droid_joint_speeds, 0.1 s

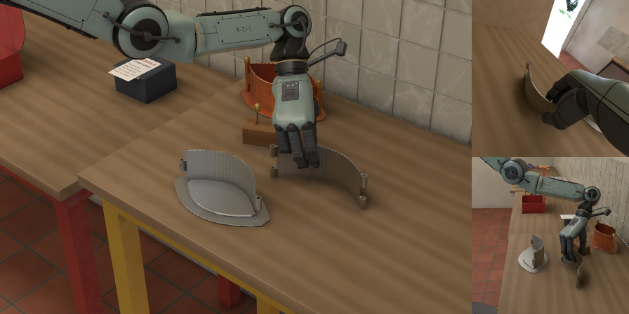R joints -7 45 36 -33 -100 137, 695 -61 52, 16 -12 -98, -61 -80 0, 17, tips 20 37 149, 31 75 150, 8 72 150, -13 48 78. Torso joints 769. Camera 45 -1173 928, 33 76 -56, 91 -42 -3

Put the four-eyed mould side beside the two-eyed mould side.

[0.00, -0.03, 0.08, 0.00, -0.03, -0.02, 0.93, 0.001, 0.012, 0.000, 0.000, -0.017, 0.000, 0.000, -0.020, 0.000, 0.000, 0.000, 0.000, -0.001]
